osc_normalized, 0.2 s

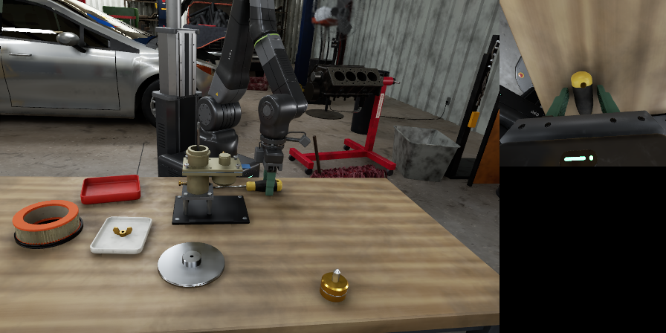R 371 -114 13, -1 0 -100, 69 -72 -1, 52. Base. Camera 863 -846 439, -56 73 -39, 77 63 7

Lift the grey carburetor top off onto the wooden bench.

[0.001, 0.003, 0.127, 0.000, 0.000, 0.000, 0.06, 0.000, 0.000, 0.000]
